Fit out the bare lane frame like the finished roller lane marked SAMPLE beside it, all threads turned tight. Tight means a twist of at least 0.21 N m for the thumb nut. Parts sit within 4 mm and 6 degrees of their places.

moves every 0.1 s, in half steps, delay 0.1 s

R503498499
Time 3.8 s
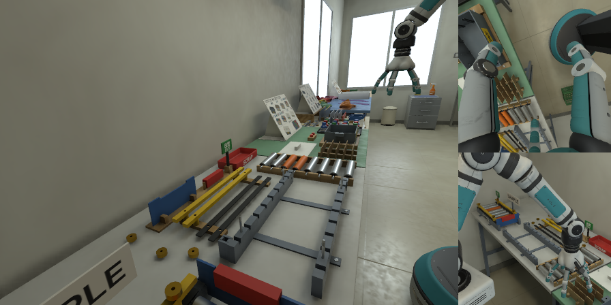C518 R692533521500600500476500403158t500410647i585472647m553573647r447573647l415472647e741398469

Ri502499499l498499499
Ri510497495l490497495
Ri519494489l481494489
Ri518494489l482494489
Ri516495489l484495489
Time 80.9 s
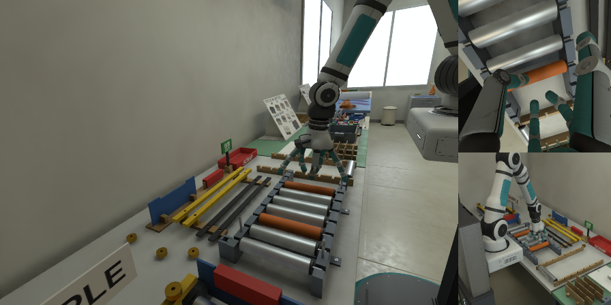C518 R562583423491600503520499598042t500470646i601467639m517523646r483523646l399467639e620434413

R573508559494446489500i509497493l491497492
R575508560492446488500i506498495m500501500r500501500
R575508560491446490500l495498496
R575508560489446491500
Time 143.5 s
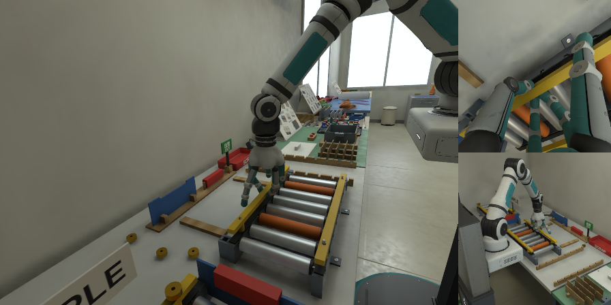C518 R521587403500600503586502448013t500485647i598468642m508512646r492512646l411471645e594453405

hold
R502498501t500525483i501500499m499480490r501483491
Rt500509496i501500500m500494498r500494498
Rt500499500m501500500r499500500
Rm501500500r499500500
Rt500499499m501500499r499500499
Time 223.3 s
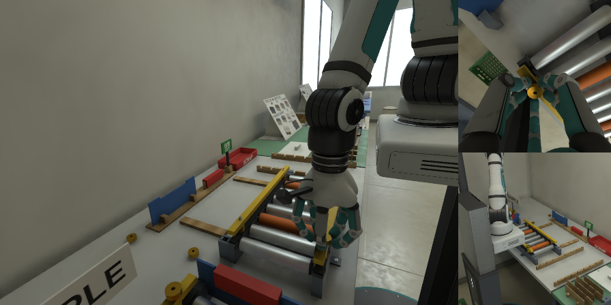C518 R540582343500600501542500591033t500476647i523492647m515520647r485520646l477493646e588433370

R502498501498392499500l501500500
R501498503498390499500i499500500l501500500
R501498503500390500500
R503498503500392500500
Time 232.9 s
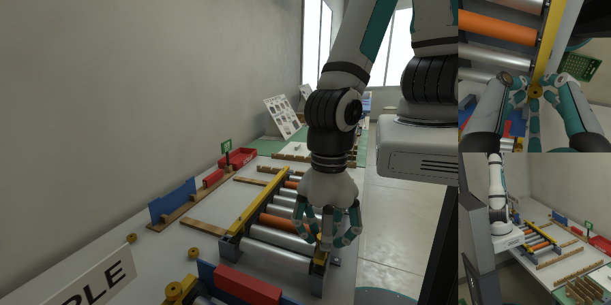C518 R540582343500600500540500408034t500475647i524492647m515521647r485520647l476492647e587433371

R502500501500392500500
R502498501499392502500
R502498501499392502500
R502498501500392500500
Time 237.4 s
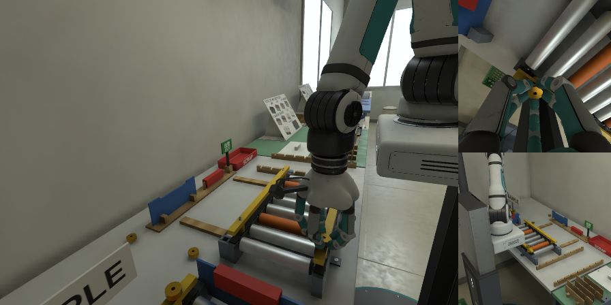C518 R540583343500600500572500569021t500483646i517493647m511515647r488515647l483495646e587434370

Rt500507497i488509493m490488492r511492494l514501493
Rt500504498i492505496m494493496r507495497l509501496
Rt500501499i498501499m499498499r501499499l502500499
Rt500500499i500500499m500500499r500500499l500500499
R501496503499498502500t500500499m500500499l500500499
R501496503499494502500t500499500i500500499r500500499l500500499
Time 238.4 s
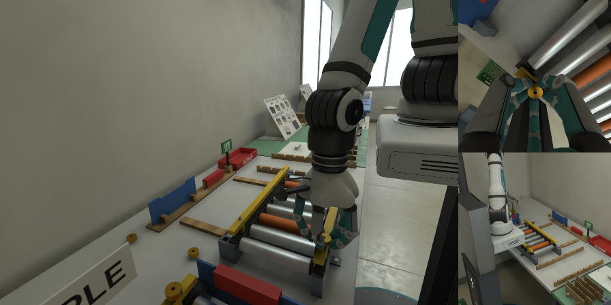C518 R540582343500600500557500582029t500478646i521492647m513519647r486518647l479494647e588433371

R503498503500392500500t500498501i502500500m501501500r500502500
R501498503500392500500
R501498503500392500500r501499500
R502498501500392500500
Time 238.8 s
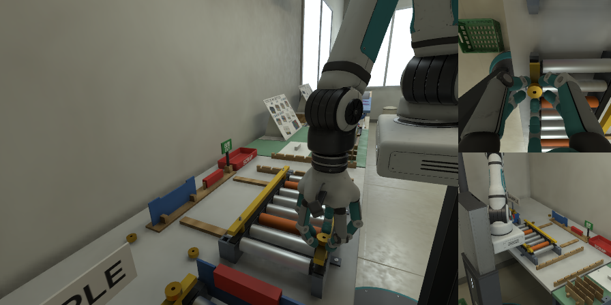C518 R540582343500600500483500599035t500475647i524492647m515521647r485521647l476492647e588433371

R504498502500392500500
R501498503500392500500
R501498503500392500500
R501500503499392502500
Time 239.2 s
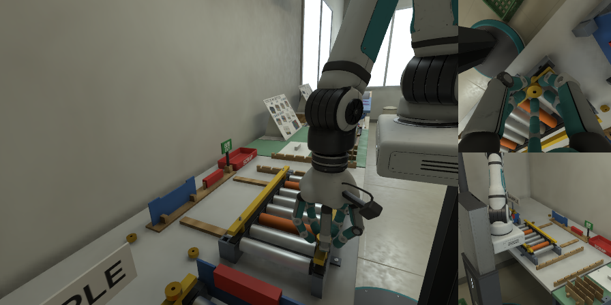C518 R540582343500600500418500557034t500475647i524492647m515520647r486520647l476492647e588433371

R502500501499392502500
R502498501500392500500
R501498503500392500500
R501498503500392500500
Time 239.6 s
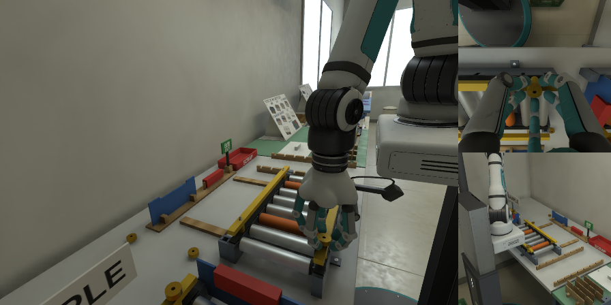C518 R540582343500600500402500481034t500475647i524492647m515520647r486520647l476492647e588433371

R501498503502392501500
R500498500502392501500
R500500500500392500500
R502500501500392500500
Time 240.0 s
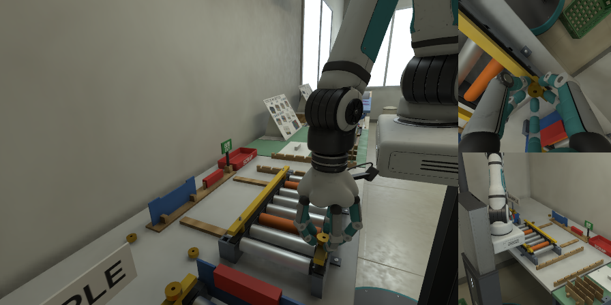C518 R540582343500600500444500417034t500475647i524492647m515520647r486520647l476492647e588433371

R502498501500392500500
R502498501500392500500
R500498500500392500500
R500500500500392500500
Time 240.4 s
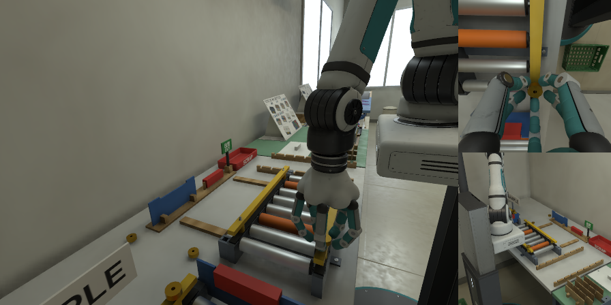C518 R540582343500600500520500402034t500475647i524492647m515520647r486520647l476492647e588433371

R502500501500392500500
R502498501499392502500
R502498501499392502500
R502498501500392500500
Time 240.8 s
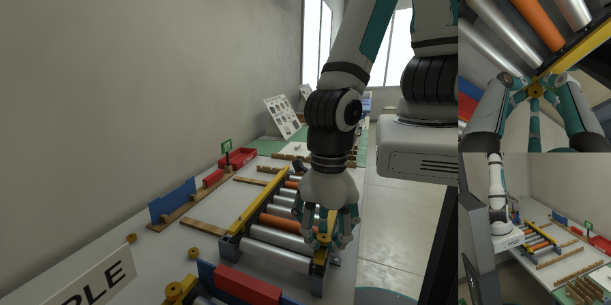C518 R540582343500600500584500446034t500475647i524492647m515520647r486520647l476492647e587433371

R502498501500392500500
R502498501500394500500
R502500501500424500500
R502500501500466500500
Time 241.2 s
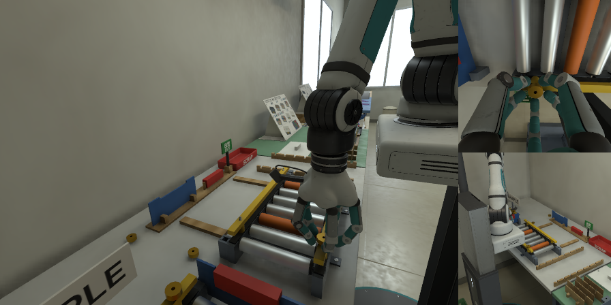C518 R540582343500600500598500519034t500475647i524492647m515520647r486520647l476492647e587433371

R502498501499492502500
hold
hold
R501500503t500501500i499501500m499499500r500499500l501500500
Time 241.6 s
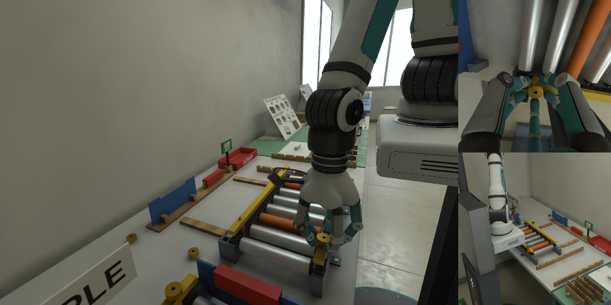C518 R540582343500600500596501527034t500475647i524492647m515520647r486520647l476492647e588433371

R501500503501502498500t500505500i495502500m497496500r502496500l504501500
R501500503501506498500t500505500m496495500r503496500l505501500
R501498503500516500500t500505500i494502500m496495500r503496500l505502500
R501498503500550500500t500505500i494502500m499499500r501499500l505502500
R502500501500586500500t500501500i494502500m500500499l505502500
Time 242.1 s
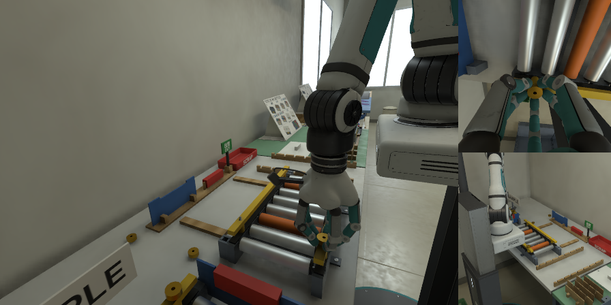C518 R540582343500600500598500522026t500480647i519494647m512517648r487517647l480493647e587434371

R502500501500602500500t500503499i496502498m497495498r503495498l503501499
R502500501500604500500t500507496i489504494m492489494r507489494l509502495
R502500501500606500500t500512493i483507488m488484490r511484490l516503490
R501500503500606500500t500513493i480509487m486483489r512483489l518504489
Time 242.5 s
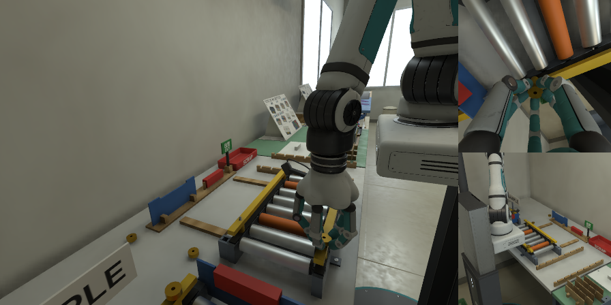C518 R540583343500600500589500455023t500482647i518493648m512516647r488517647l482495647e587434371

R501498503500606500500i481510487m487484488
R502498501500606500500i482510488
R502498501500604500500m487484489r512485489l517503490
R502498501500604500500
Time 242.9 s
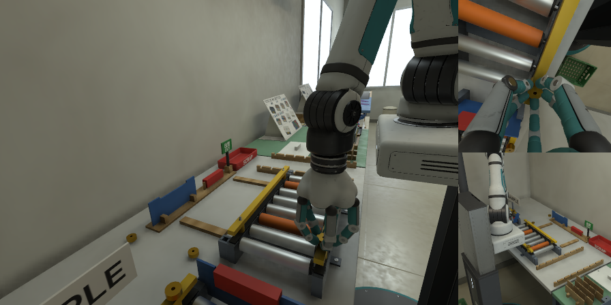C518 R540583344500600500532500405021t500483646i517493647m512515647r488515647l483495646e587434371

R502498501500606500500
R502498501502606501500
R502498501500604500500
R502498501500604500500i482511488m487485489r512486490l518502490
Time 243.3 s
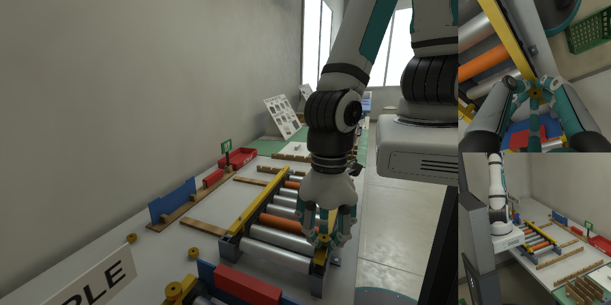C518 R540583344500600500457500410021t500483646i517493647m512515647r488515647l483495646e587434370

R502498501500606500500
R502498501500606500500
R502498501500606500500
R502498501500606500500i482512488
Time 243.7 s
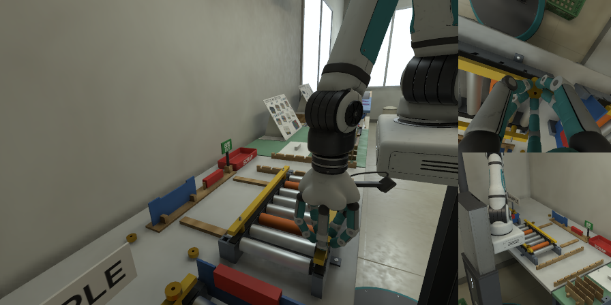C518 R540583343500600500406500465021t500482646i517493647m511515647r488515647l483495646e587434370

R499498502500606500500
R499496502500606500500
R502496501500604500500
R502498501500602500500
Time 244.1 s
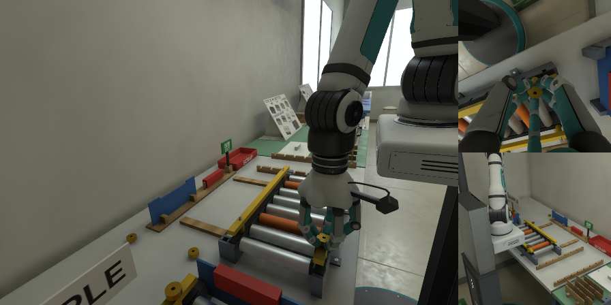C518 R540583343500600500409500541021t500482647i517493647m511515647r488515647l483495646e587434370

R499498502500594500500
R499496502500582500500i483513487l518501489
R501496503500566500500
R501498503500552500500i483515487m486486489l519500489
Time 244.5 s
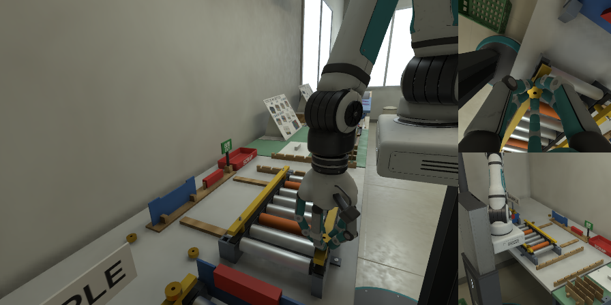C518 R540583343501600500455500589021t500483646i517492647m512514647r489516647l483495646e587434370

R499496502500530500500
Ri483516487m484487489r509485490l519498490
hold
hold
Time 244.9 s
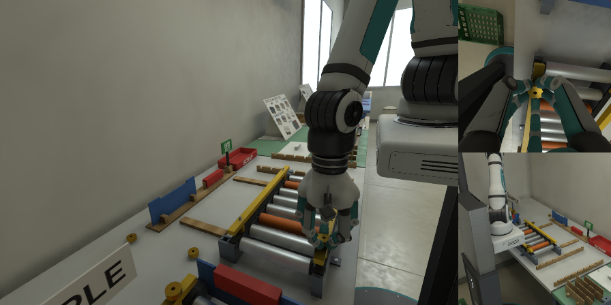C518 R540583343501600500477500597021t500483646i517492647m513514647r490516646l483496646e587434370

R501496503500514500500t500514492i481518485m482486487r510483488l521498488
R499496502500526500500m482485487r510482488l522498487
R499496502500532500500i481519485
R499496502499530502500l522497488
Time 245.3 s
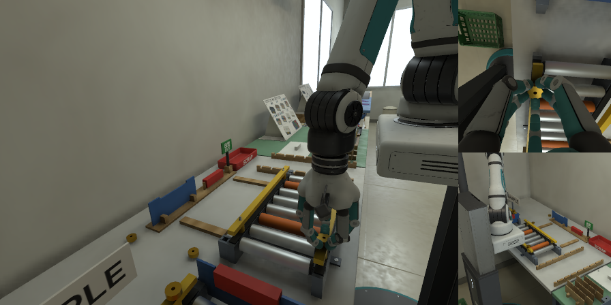C518 R540583343501600500486500599021t500483646i517492647m513514647r490516646l483496646e587434370

R501496503499520502500
hold
Ri481520484m481486487l523496487
hold
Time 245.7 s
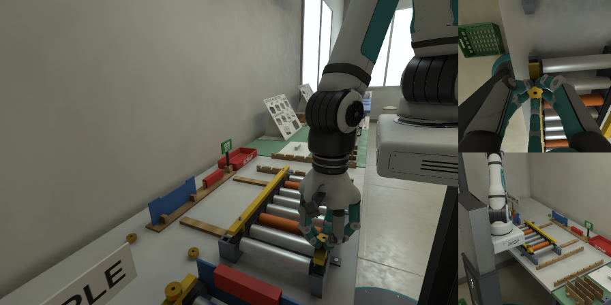C518 R540583343500600500500500600021t500483646i517492647m513514647r490516646l483496646e587434370

Rt500511494i483512489m485489491r507486492l516501491
R499496502500502500500t500504498i495505497m495496497r503495497l506499497
Rt500499500i501500500m501500500r500501500l499500500
hold
Rt500499500i501501500m500501500r500500499
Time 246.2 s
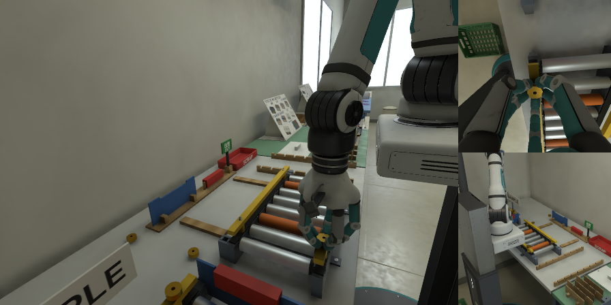C518 R540583343500600500500500600024t500481647i518491647m514515647r489518647l481496647e587434370

Ri501501499r500500499l500499499
Rt500498499i503500499m501503499r498502499l498498499
Rt500493499i507499499m503506499r496505499l495496499
Rt500493500i507500500r495505500l493495500
Rm502504500r497503500l496497500
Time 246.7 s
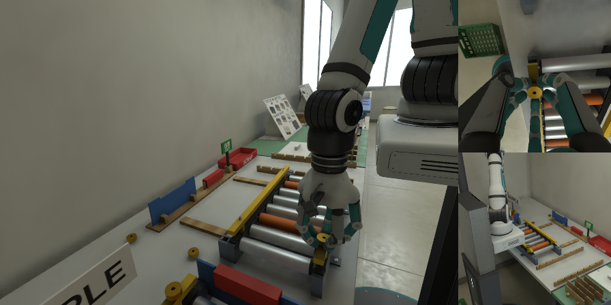C518 R540583343500600500501500600032t500476646i522491646m515518646r486521646l477493646e587434371

R502496501r499500501l498499501
R497476503500494500500m499501500
R484458506500484500500
R452464517500456500500
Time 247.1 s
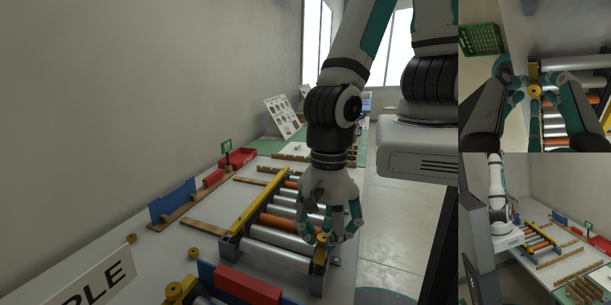C518 R539580343500600500497500600038t500473647i526491647m516521646r484522647l474491647e588433371

R417486526500430500500
R401502530500416500500
R398508531500410500500
R398508531502410501500
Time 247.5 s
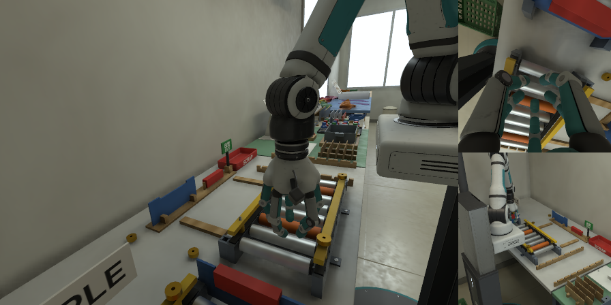C518 R522577348500600499449501586038t500473647i526491647m516522646r485522647l474491647e583435374

R399508534501410503500
R400508532499410502500
R400508532499410502500
R399508529501410503500
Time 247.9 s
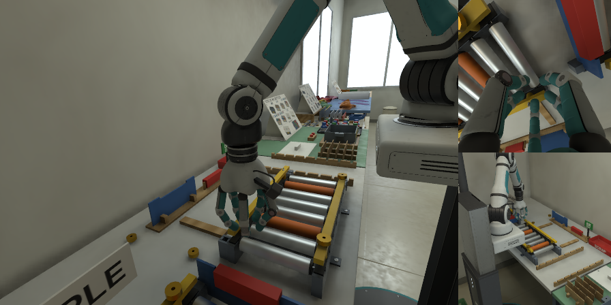C518 R500579355501600499407501536038t500473647i526491647m516522646r485522647l474491647e570443375

R401508530501410503500
R401508530500412500500
R405512530500416500500
R425532525499432502500
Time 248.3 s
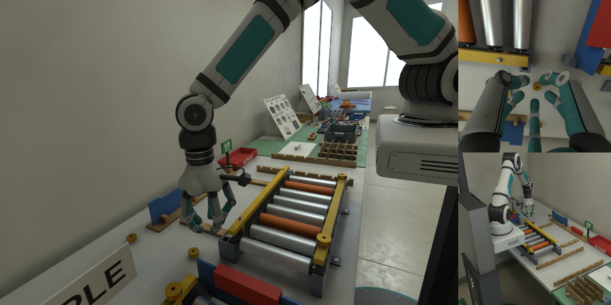C518 R478581361501600500404501473038t500473647i526491647m516522646r485522647l474491647e557453377

R449552518501452503500
R475554507501474503500
R495544502
R502522501499498502500
